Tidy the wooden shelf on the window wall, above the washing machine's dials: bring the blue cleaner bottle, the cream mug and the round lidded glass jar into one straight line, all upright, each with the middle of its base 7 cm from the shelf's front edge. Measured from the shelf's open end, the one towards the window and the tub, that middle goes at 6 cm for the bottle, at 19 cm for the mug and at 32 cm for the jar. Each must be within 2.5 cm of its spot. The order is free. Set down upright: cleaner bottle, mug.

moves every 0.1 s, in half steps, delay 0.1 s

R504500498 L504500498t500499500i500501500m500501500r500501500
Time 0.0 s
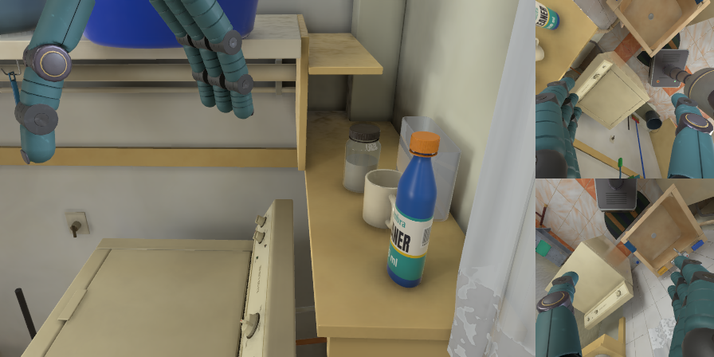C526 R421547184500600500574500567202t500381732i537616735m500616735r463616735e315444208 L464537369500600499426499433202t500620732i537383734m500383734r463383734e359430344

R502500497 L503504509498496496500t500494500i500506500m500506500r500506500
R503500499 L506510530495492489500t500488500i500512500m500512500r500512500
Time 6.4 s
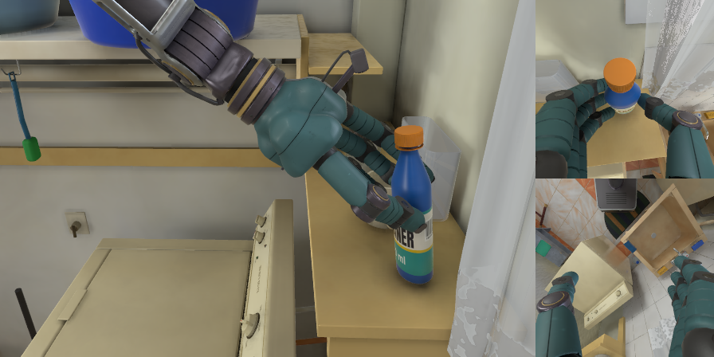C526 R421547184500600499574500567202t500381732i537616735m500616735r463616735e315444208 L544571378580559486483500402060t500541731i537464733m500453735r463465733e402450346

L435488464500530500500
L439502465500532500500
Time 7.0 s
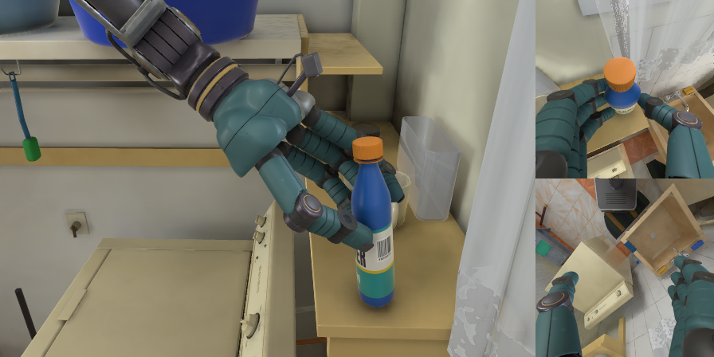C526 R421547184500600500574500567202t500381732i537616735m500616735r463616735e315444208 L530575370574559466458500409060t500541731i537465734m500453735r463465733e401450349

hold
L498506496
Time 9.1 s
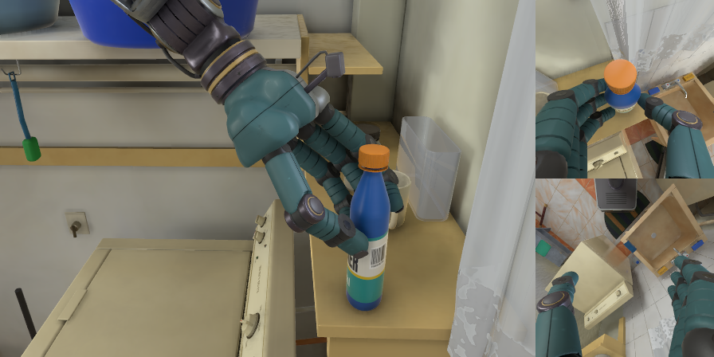C526 R421547184500600499574500567202t500381732i537616735m500616735r463616735e315444208 L530575369564571470457501410060t500541731i537465733m500453735r463466733e399448346

Lt500480494m500522494
L501500496t500490497i500503499m500511497r500503499
Lt500501500i500499500m500500501r500499500
Lm500499500
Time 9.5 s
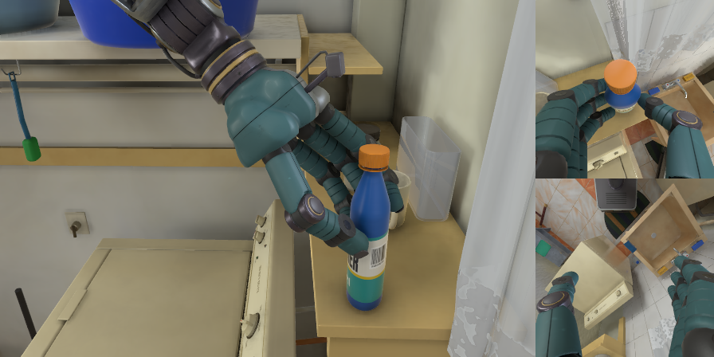C526 R421547184500600499574500567202t500381732i537616735m500616735r463616735e315444208 L530575369564571470457501410061t500542731i537465734m500453735r463465733e399448346

Lt500501500i500498500m500499500r500498500
Lt500501500i500498500m500499500r500497500
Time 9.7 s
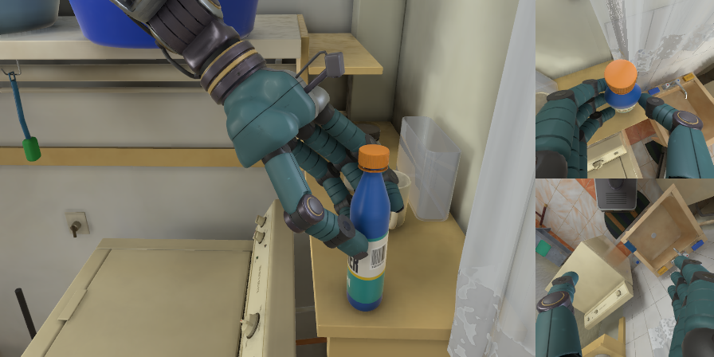C526 R421547184500600499574500567202t500381732i537616735m500616735r463616735e315444208 L530575369564571470457501410065t500544731i537464734m500450736r463465733e399448346

Lt500503500i500497500m500498500r500496500
Lt500510500i500486500m500492499r500487501
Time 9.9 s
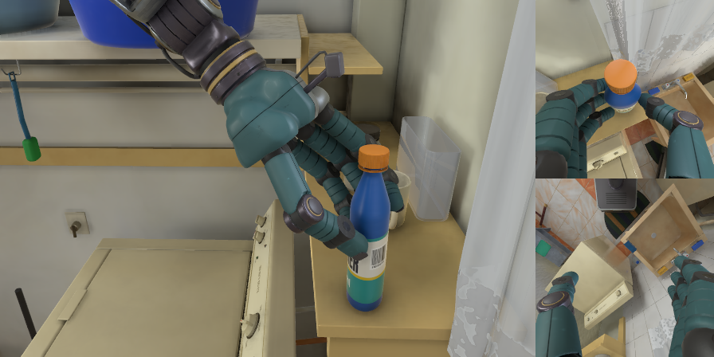C526 R421547184500600499574500567202t500381732i537616735m500616735r463616735e315444208 L530575369564571470457501410066t500544731i537462734m500450736r463463733e399448346

Lt500516500i500481500m500487499r500482501
Lt500518500i500480501m500485499r500480501
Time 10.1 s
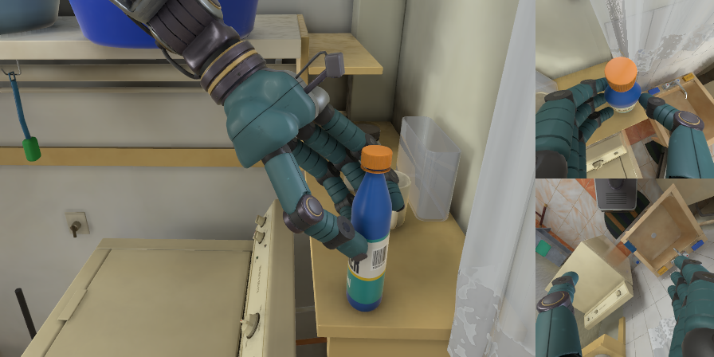C526 R421547184500600499574500567202t500381732i537616735m500616735r463616735e315444208 L530575369564571470457501410076t500549731i537455734m500445735r463456734e399448346

Lt500512500m500491499r500486500
Lm500498500
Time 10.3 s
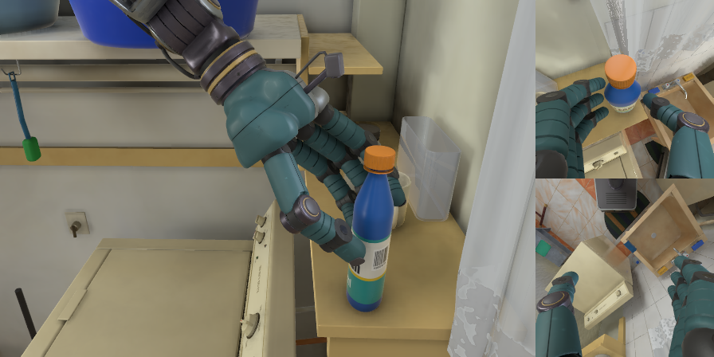C526 R421547184500600499574500567202t500381732i537616735m500616735r463616735e315444208 L529575369564571470457501410096t500560732i537442735m500436735r463443735e399448346

Li500498500m500502500r500497500
Lm500504500
